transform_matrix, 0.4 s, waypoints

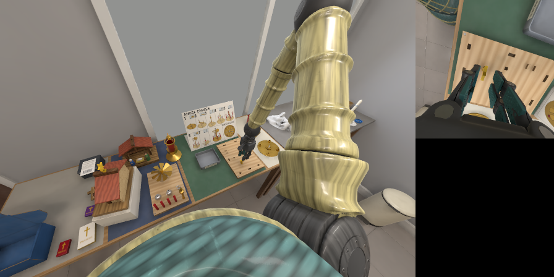R 483 -528 92, 0 1 -100, 100 -10 0, 30. Base. Camera 120 -43 825, 60 -35 -72, -50 -86 0
matrix: 0.099 0.995 -0.003 0.483 0.995 -0.099 0.011 -0.528 0.010 -0.004 -1.000 0.092; gripper: 0.030
base: 0.000 0.000 0.000

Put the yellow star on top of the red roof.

matrix: 0.096 0.995 -0.001 0.483 0.995 -0.096 0.005 -0.529 0.004 -0.002 -1.000 0.030
base: 0.000 0.000 -0.001
